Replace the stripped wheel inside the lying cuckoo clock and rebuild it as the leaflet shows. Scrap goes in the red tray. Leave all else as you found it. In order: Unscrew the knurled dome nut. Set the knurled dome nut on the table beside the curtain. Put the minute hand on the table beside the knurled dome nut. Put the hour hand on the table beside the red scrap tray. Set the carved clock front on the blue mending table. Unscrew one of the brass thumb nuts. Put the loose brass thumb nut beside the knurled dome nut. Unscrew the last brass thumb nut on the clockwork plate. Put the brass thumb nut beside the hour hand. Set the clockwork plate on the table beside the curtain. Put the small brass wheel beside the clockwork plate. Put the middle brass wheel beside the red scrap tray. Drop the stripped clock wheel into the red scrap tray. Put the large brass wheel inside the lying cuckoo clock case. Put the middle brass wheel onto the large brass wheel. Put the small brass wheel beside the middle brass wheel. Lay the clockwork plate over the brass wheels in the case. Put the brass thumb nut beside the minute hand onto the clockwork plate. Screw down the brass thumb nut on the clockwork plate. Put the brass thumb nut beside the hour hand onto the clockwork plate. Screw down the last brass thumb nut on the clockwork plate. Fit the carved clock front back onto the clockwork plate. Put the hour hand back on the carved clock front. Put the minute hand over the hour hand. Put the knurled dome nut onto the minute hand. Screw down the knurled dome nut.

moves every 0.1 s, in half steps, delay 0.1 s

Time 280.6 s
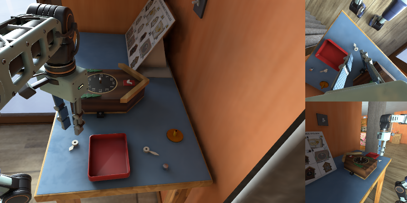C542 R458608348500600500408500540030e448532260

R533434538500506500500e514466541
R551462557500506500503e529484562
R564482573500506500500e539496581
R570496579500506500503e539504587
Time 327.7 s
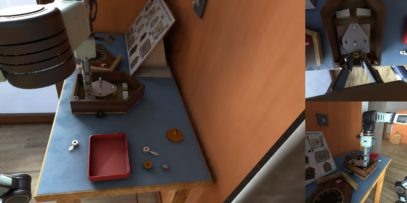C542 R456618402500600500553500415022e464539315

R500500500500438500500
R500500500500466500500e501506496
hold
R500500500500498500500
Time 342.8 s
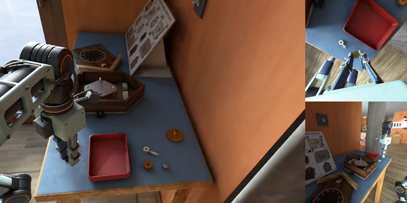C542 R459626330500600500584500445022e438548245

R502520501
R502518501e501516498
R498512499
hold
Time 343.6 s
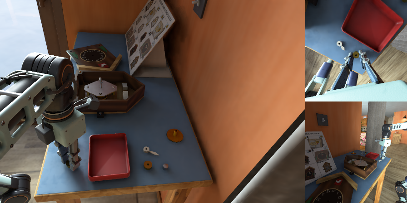C542 R459630330501600500583500445025e438551245

hold
R500496500
R500480500
R500458500
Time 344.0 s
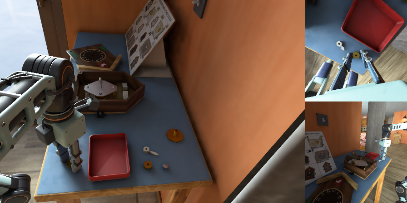C542 R459630330500600500583500445034e438550245

R500432500500508500500e498466501
R500410500500516500500e496458501
R501400504499522502500e498446506
R500402515499526502509e506444516
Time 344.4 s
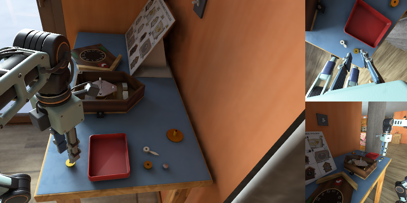C542 R459613330501600500579500438034e438540245

R503426542500528500500e525452538
R506452570500528500520e544460561
R511476590499526502500e557470583
R512492603500526500512e560478594
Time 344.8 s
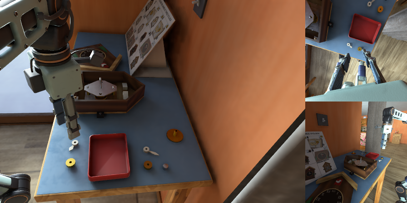C542 R461599341500600500564500423055e446531257

R511500606500526500500e555484597
R511500606500526500516e548488602
R511500606501526498500e539490601
R511500606502524499516e532494599
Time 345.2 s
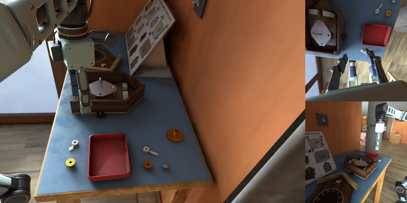C542 R463598365499600499548500412076e457528280

R511500606502524499500e524494597
R511500606502526499515e519498602
R509502606502526499500e513500601
R510506602502524499510e506502595
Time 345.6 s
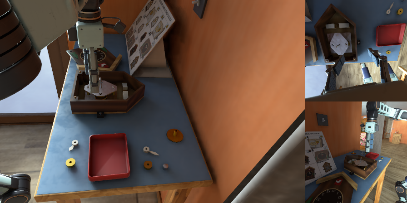C542 R465598388499600499530500405097e462527303

R508520579502522499500e503510575
R506536555501520498500e503522550
R505560526503512497500e506532522
R502576507502504499500e508536502
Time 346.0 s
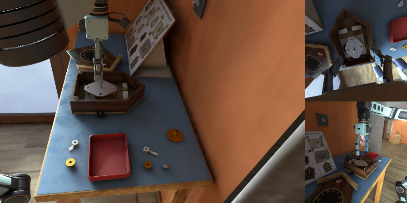C542 R467604404499600499515499401102e463531316

R501572498e507534498
R501556498e505528495
R501542498e504524499
R500530500
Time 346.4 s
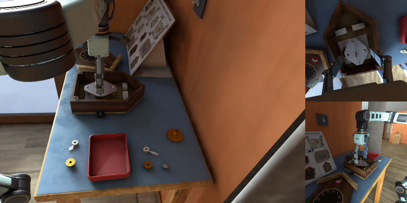C542 R467618404499600500514500401102e464538316

R500516500
hold
hold
R500500500501500498460
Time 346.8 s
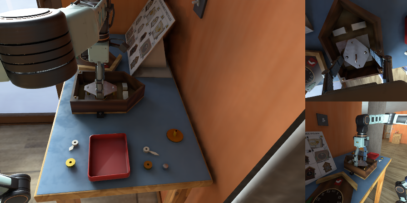C542 R467621404500600500514500401102e464539316

R500500500500500500460
R500500500500500500460
R500500500500500500460
R500500500500500500490
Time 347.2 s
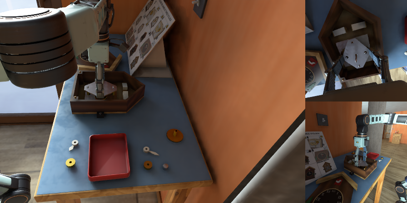C542 R467621404500600500514500401092e464539316

R500500500500500500490
R500500500500500500490
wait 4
R500486500
R500470500
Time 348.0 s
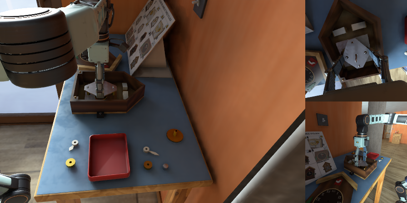C542 R467621404500600500514500401092e464538316

R500452500
R500442500e495472495
R500436500e495474497
R501440498500502500500e494474498
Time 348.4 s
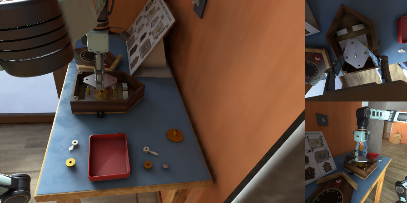C542 R467609404500600500514500401092e463532315

R513448491500510500500
R526460478500518500500
R547474463500526500500
R563488448500530500500e501496459
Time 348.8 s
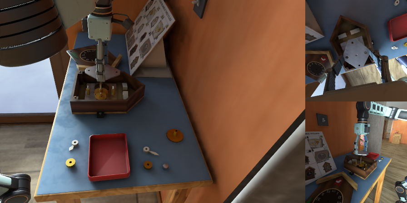C542 R473600399500600500501500400092e462527311

R573496443500530500500e501504457
R575498441500530500500e501504459
R574498441498530499500e499502465
R574500441498528499500e498502468
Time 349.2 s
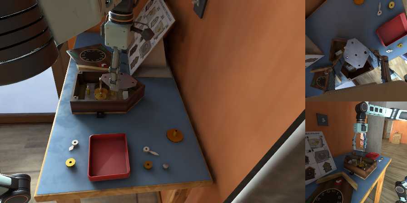C542 R489599386500600500478500402092e462528302

R576500439500528500500e497502470
R573500443501530498500e498504475
R566514447499532498500
R555532455499532498500
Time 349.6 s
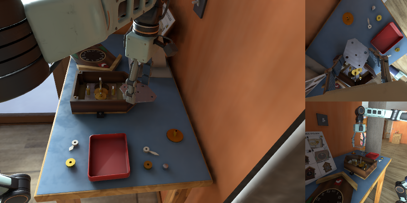C542 R505601373499600500457500410092e462530297

R539554471501532498500
R519570484500528500500e506536493
R505576495500516500500e507538498
R502574501e506536500
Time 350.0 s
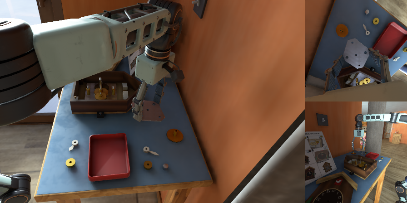C542 R510616369499600500440500420092e463537295

R499566502e506536502
R500558500
R500542500
R498526499
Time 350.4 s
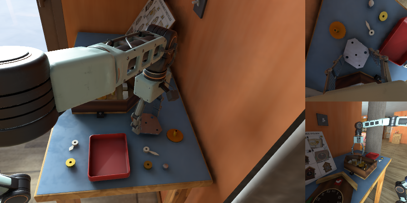C542 R510628369500600500440500420092e464543296

R498518499
R500516500
R500510500
hold
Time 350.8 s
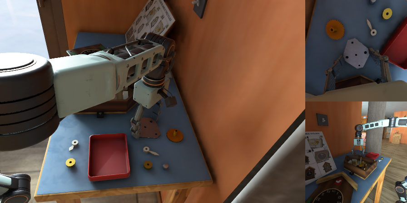C542 R510632369500600500440500420092e464545296

hold
R500502500500500500514
R500502500500500500510
hold
hold
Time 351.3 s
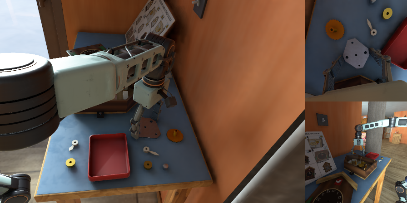C542 R510632369500600500440500420102e464545296

R500492500
R500480500
R500462500500504500500e499484498
R500444500500508500500e497478495
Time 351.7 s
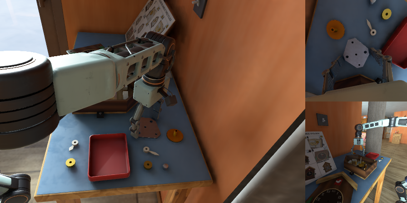C542 R510629369500600500440500420102e464543296

R500428500500512500500e495464497
R500420500500518500500e494456500
R495414503500524500496e493454502
R488412507498528499500e490450506
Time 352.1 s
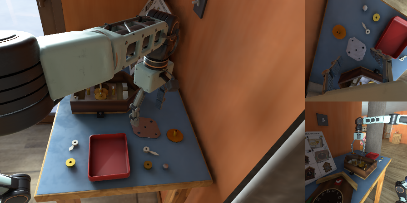C542 R510613369500600500431501427102e462534295

R470426519500530500482e492456508
R446452533499530502500e492466508
R429474543499530502475e494472513
R420490551500530500500e495478517
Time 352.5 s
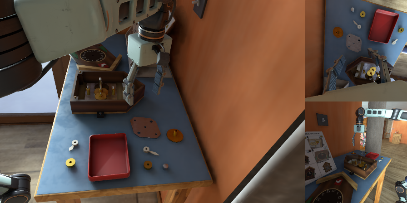C542 R501599374500600500416500445082e460525296

R415500554500530500472e496482522
R414502552499528502500e497482528
R416502552499528502473e498484532
R416504552499528502500e498486539
